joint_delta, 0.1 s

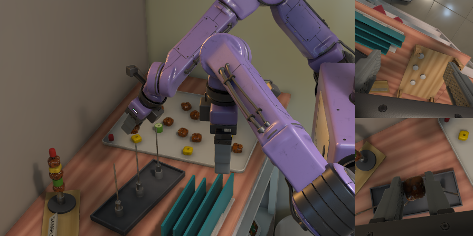R joints 144 8 29 99 -55 -57 -71, 595 -169 224, 47 -28 -84, -50 -87 1, 34. L joints 152 49 70 116 94 124 -159, 342 164 402, 0 0 -100, 0 100 0, 94. Torso joints 819. Base. Camera 313 1070 1089, 11 -82 -56, -99 -11 -3

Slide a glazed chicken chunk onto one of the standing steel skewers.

R445434552406535479471498 B500500500
